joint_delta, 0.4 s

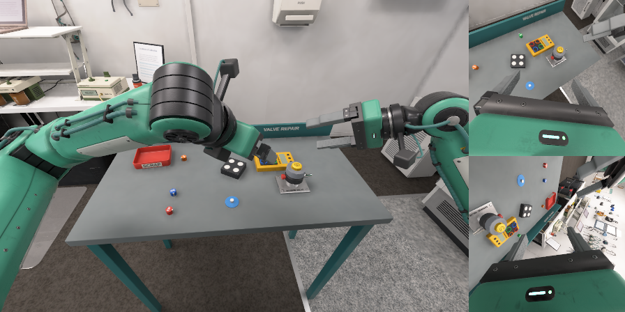R joints 41 51 -12 123 -82 72 49, 527 -203 251, 36 82 -44, -25 54 80, 84. L joints 87 22 -61 128 64 -94 -119, 475 -34 256, 54 -42 -72, -62 -79 0, 110. Torso joints 560. Camera 140 -4 511, 77 -1 -64, -1 -100 0

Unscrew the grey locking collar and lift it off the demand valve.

R684413291414460652837500 L458507453511442522504500
